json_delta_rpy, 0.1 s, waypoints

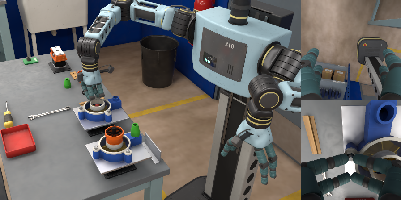R 452 -328 941, 0 0 -100, 21 98 0, 6, tips 19 -11 109, 19 11 109, -19 8 109, -19 -8 109. L 372 333 1046, 0 0 -100, 0 -100 0, 112, tips 19 66 131, 19 -66 131, -19 -66 131, -19 66 131. Base. Camera 1029 686 1682, -55 -64 -54, -77 64 3

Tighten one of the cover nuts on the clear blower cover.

{"right": {"position": {"x": -2.4, "y": -6.7, "z": -1.0}, "rotation": {"roll": -0.3, "pitch": -0.1, "yaw": -19.9}, "grip": 0.06, "thumb": {"thumb_x": 0.0, "thumb_y": 0.0, "thumb_z": -0.4}, "index": {"index_x": 0.0, "index_y": -0.5, "index_z": -1.0}, "middle": {"middle_x": 0.0, "middle_y": -2.4, "middle_z": 0.0}, "ring": {"ring_x": 0.0, "ring_y": 2.6, "ring_z": 0.0}}, "left": {"position": {"x": 0.3, "y": -0.4, "z": 0.1}}, "base": {"forward": 0.5, "left": -0.2, "turn_left": 0.0}}
